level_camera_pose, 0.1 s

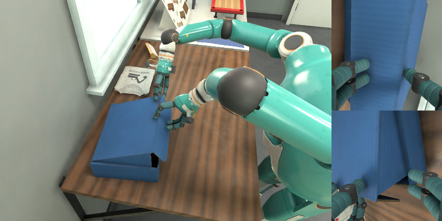R -21 671 726, -19 78 -60, 23 63 74, 60, tips 0 -40 145, 12 38 147, -12 38 147. L -1 663 592, -70 72 0, -72 -70 1, 48, tips 0 33 146, 12 -32 147, -12 -32 146. Base. Camera 825, 1 72 70, 100 -1 0
R495668431481578440523563574060t500500500i500500500m500500500 L500666398430572500428430501048t500500500i500500500m500500500 B500500500

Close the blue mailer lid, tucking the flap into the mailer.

R494668431481578440523563574061t500500501i500501500 Li500501500m500499500
